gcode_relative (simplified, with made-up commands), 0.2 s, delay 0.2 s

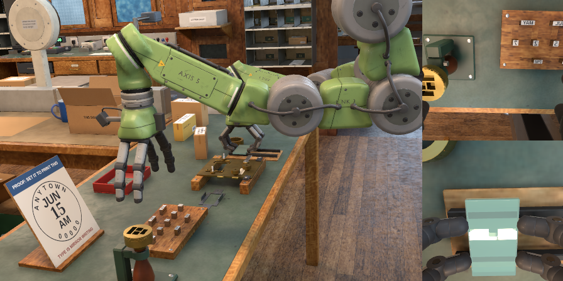R 485 -380 13, 0 1 -100, -100 -1 0, 40, tips 18 -27 130, 18 29 130, -18 29 130, -18 -28 130. L 483 285 185, 0 0 -100, 0 -100 0, 126, tips 18 74 147, 18 -74 147, -18 -74 147, -18 74 147. Base. Camera 55 1064 535, 33 -89 -30, -94 -33 -7

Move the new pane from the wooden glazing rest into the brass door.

T1 G91 G1 X0.2 Y-0.2 Z7.4 A0.0 B0.0 C0.0 S22.5
